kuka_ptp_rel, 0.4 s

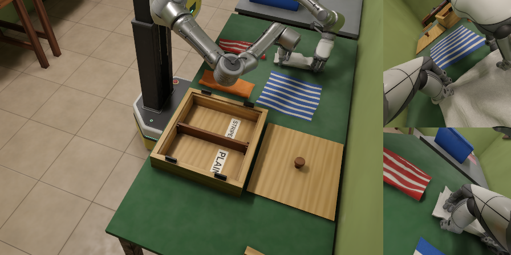R joints 61 38 -61 104 83 -60 -20, 594 5 22, 0 0 -100, 0 100 0, 30, tips 15 28 134, 25 74 135, 7 74 135, -11 74 132. L joints 76 24 -65 55 107 -64 -54, 755 6 22, 0 0 -100, 0 100 0, 0, tips 16 -38 135, 26 -53 135, 6 -53 136, -11 -51 132. Torso joints 627. Base. Camera 640 -1365 1064, -22 59 -77, 93 37 1

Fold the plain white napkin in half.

R: PTP_REL {A1 0.95, A2 0.36, A3 0.74, A4 0.68, A5 0.84, A6 -0.69, A7 0.15}
L: GRIP(0.4)
